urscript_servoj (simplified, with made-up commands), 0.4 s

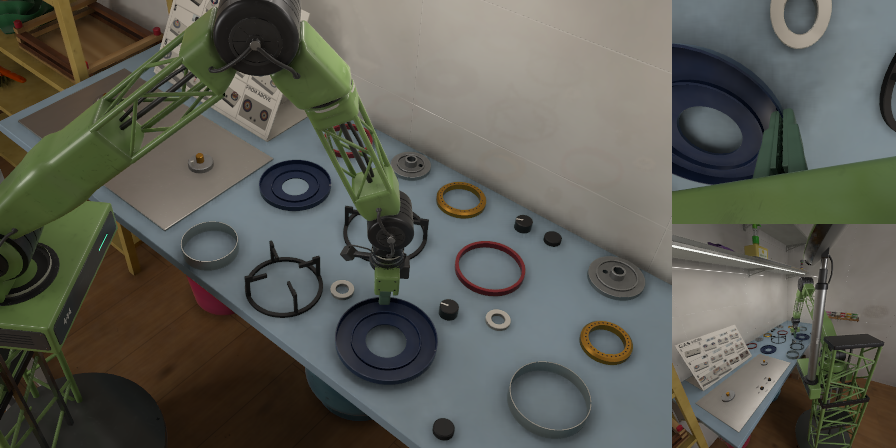R joints -7 46 112 1 22 1, 799 91 878, 0 1 -100, -8 100 1, 2. Torso joints 698. Base. Camera 810 -911 2077, -8 71 -70, 99 12 0
servoj([-0.1205, 0.7966, 1.9571, 0.0177, 0.3826, 0.0244])
rq_move(249)
set_torso([0.698])
set_base([0.000, 0.000, 0.0000])

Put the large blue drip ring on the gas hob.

servoj([-0.1577, 0.6896, 1.9853, -0.0066, 0.4656, 0.2727])
rq_move(254)
